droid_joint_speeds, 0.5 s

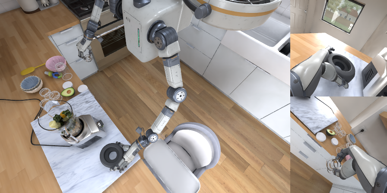R joints 97 111 -140 133 -165 37 -129, 284 -339 1061, 3 -15 -99, 100 10 1, 29, tips 15 23 124, 24 68 125, 7 66 125, -10 43 55, -22 42 51. L joints 4 37 -15 56 -7 25 111, 507 332 994, 63 -65 -42, -76 -64 -14, 96, tips 15 9 123, 21 -130 107, 2 -120 117, -17 -113 115, -31 -125 83. Torso joints 813. Camera 478 535 1825, -34 -38 -86, -77 64 1

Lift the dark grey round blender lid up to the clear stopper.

[0.00, 0.00, 0.00, 0.00, 0.00, 0.00, 0.00, 0.85, 0.000, 0.000, 0.000, 0.000, 0.000, 0.000, 0.000, 0.000, 0.000, 0.000, 0.000, 0.000, 0.000, 0.000, 0.000, 0.04, -0.07, 0.05, -0.16, 0.02, 0.19, -0.05, 0.00, 0.000, 0.000, 0.000, 0.000, 0.000, 0.000, 0.000, 0.000, 0.000, 0.000, 0.000, 0.000, 0.000, 0.000, 0.000, 0.000]
